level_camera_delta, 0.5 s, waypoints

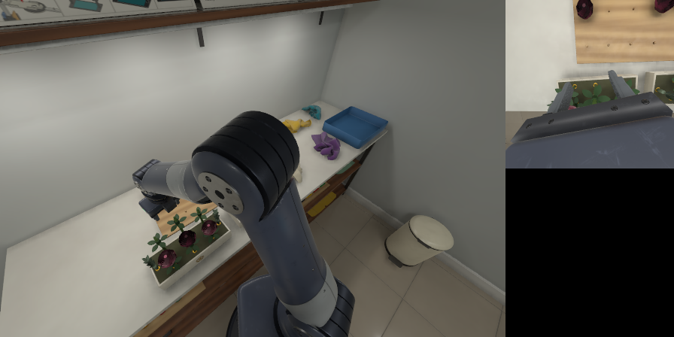R -294 553 336, -24 95 18, 60 0 80, 70. Base. Camera 774, 0 72 69, 100 0 0

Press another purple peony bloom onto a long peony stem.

R387607615501499501500 B500500500
